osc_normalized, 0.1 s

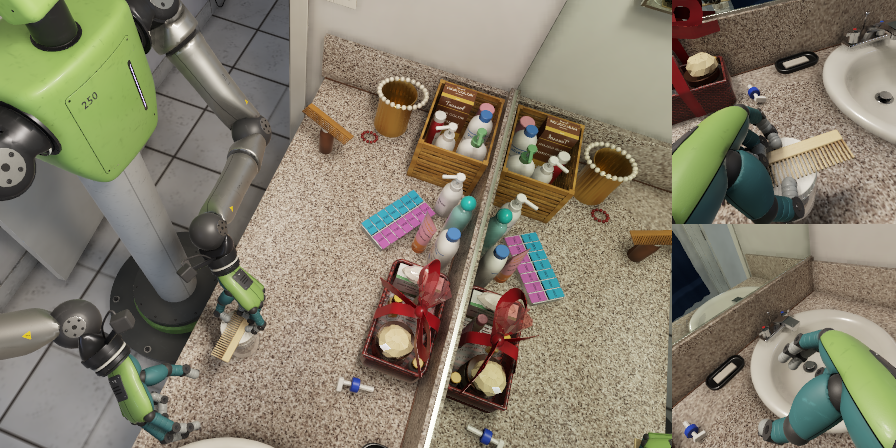R 485 -398 282, 65 35 -68, 47 -88 -1, 68, tips 15 5 124, 24 88 125, 6 88 125, -10 40 66, -21 39 59. L 461 -223 123, 1 -49 -87, -100 1 -1, 22, tips 17 -21 107, 17 -71 108, 6 -45 63, -10 -43 56, -22 -42 51. Camera 697 -452 1166, -12 46 -88, 92 39 8

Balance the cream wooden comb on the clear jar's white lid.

[0.000, 0.000, 0.000, 0.000, 0.000, 0.000, -0.41, 0.000, 0.000, 0.000, 0.000, 0.000, 0.000, 0.000, 0.000, 0.000, 0.000, 0.000, 0.000, 0.000, 0.000, 0.000, 0.000, 0.000, 0.000, 0.000, 0.000, 0.000, 0.52, 0.000, 0.019, 0.006, -0.001, -0.019, 0.006, 0.000, 0.000, 0.000, 0.000, 0.000, 0.000, 0.000, 0.000, 0.000]
